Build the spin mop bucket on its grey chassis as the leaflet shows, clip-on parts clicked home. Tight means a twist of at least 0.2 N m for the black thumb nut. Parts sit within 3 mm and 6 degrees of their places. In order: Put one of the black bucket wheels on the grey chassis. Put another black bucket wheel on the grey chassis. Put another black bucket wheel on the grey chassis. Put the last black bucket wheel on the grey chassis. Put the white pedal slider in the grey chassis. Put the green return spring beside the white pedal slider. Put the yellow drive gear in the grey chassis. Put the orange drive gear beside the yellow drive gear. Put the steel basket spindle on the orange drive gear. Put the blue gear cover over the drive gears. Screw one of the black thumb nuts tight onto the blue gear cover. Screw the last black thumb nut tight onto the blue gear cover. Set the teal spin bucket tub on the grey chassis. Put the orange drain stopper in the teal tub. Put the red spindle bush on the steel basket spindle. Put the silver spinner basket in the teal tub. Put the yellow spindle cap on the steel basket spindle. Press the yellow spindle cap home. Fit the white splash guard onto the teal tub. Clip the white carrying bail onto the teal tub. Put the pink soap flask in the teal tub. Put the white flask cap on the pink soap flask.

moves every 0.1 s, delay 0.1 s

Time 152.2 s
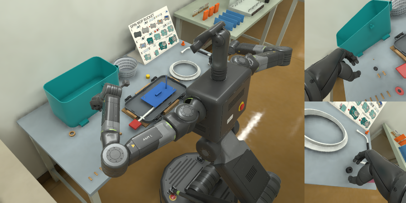C545 R614773617500600500444500583051t515514624i524580625m506580625r490541566l479539560e681703544 L444729466500600500576500434024t515473625i523434626m506434626r490460566l478461559e471691371

L499500500
R498499500 L499501501
L499501502
hold
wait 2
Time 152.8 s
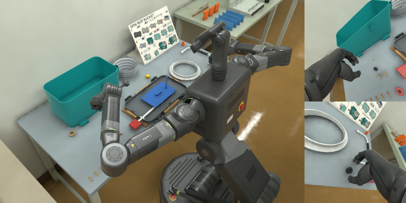C545 R613773617500600500444500583051t515514624i524580625m506580625r490541566l479539560e681703544 L444729466500600500576500434024t515473625i523434626m506434626r490460566l478461559e471691372

R500508500t500505500i500495500m500495500e498494505
R500516501e496491509
R500519501t500505500i500495500m500495500e495489511
R500517500t500504500i500495500m500495500e495490510 L499500500
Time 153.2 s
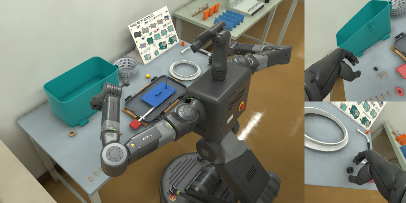C545 R613776617500600500444500583044t515517624i524576625m506576625r490541566l479539560e680701546 L444729466500600500576500434024t515473625i523434626m506434626r490460566l478461559e471691372

R499511500t500504500i500495500m500495500e496492508
R499506500t500504500i500495500m500495500e496494507
Rt500504500i500495500m500496500e497495505
R500500500t500504500i500495500m500496500
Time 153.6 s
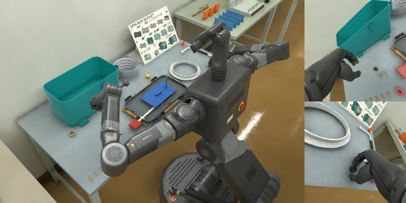C545 R613781617500600500444500583033t515522624i524570625m506570625r490541566l479539560e678698550 L444729466500600500576500434024t515473625i523434626m506434626r490460566l478461559e471691372

Rt500505500i500495500m500496500
Rt500505500i500495500m500496500
Rt500505500i500495500m500495500
Rt500505500i500494500m500495500
